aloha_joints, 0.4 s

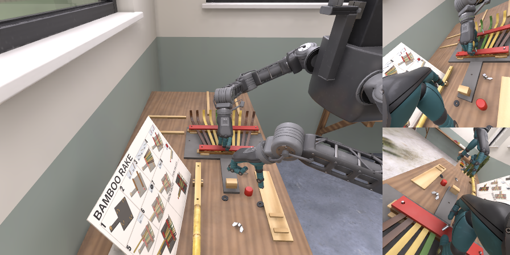R joints 54 23 -62 93 71 -68 -22, 510 33 34, 0 -1 -100, 19 98 -1, 23, tips 16 20 106, 16 74 108, 6 43 74, -10 40 66. L joints 46 68 -41 106 90 -66 -21, 529 303 121, 0 0 -100, -65 76 0, 72, tips 15 12 123, 15 -105 124, 6 -44 79, -10 -40 70. Torso joints 277. Base. Camera 771 818 650, -11 -84 -54, -99 14 0
[0.803, 1.183, -0.718, 1.850, 1.567, -1.149, -0.368, 0.75, 0.015, 0.012, 0.123, 0.015, -0.105, 0.124, 0.006, -0.044, 0.079, -0.010, -0.040, 0.070, 0.950, 0.405, -1.074, 1.626, 1.238, -1.195, -0.387, 0.24, 0.016, 0.020, 0.106, 0.016, 0.074, 0.108, 0.006, 0.043, 0.074, -0.010, 0.040, 0.066, 0.277, 0.000, 0.000, 0.000]

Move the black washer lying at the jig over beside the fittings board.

[0.796, 1.180, -0.726, 1.856, 1.532, -1.127, -0.320, 0.54, 0.015, -0.001, 0.124, 0.015, -0.088, 0.122, 0.006, -0.044, 0.075, -0.010, -0.040, 0.067, 0.965, 0.408, -1.070, 1.633, 1.249, -1.207, -0.379, 0.25, 0.016, 0.020, 0.106, 0.016, 0.074, 0.108, 0.006, 0.043, 0.075, -0.010, 0.040, 0.066, 0.277, 0.000, 0.000, 0.000]
